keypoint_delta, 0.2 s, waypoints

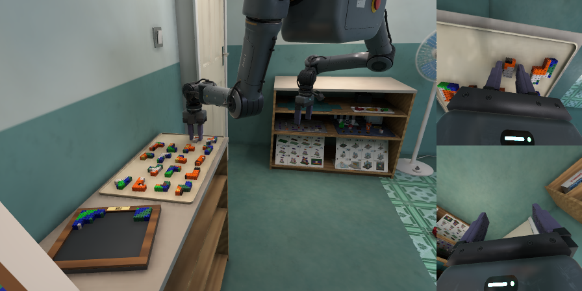R 419 451 1326, 0 100 0, -72 0 -69, 94. L -110 456 1127, 0 100 0, 97 0 -25, 31. Base. Camera 481, -1 40 91, 100 2 0

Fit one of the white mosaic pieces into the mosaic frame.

R500500500 L500500500478500505521500494 B500500500
